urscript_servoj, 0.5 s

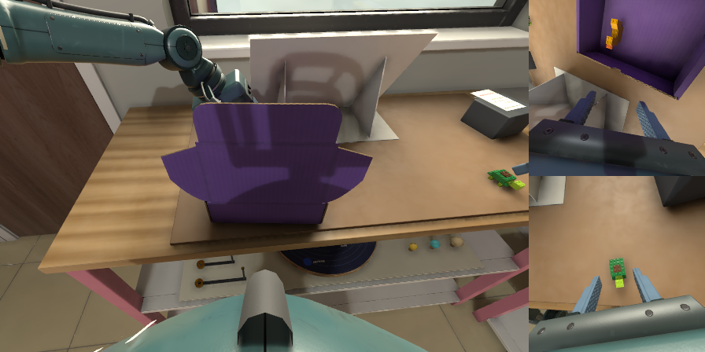R joints 99 85 -101 76 -74 63 -32, 479 -573 80, 44 15 -88, 32 -95 0, 56. L joints 114 25 -122 84 131 -44 42, 560 37 121, 18 -51 -84, 1 86 -51, 72. Torso joints 258. Base. Head 0 46. Camera 110 0 427, 70 0 -72, 0 -100 0
servoj([1.7234, 1.4896, -1.7690, 1.3290, -1.2987, 1.1055, -0.5499]) # right
rq_move(125) # right
servoj([1.9811, 0.4416, -2.1269, 1.4606, 2.2938, -0.7595, 0.7283]) # left
rq_move(88) # left
set_torso([0.258])
set_base([0.000, 0.000, 0.0000])
set_head([0.0022, 0.7984])

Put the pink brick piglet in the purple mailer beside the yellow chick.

servoj([1.7213, 1.4895, -1.7705, 1.3294, -1.2981, 1.1020, -0.5504]) # right
servoj([1.9566, 0.4900, -2.1567, 1.3894, 2.2366, -0.6922, 1.4122]) # left
set_torso([0.259])
set_base([0.000, 0.000, -0.0001])
set_head([0.0049, 0.7956])
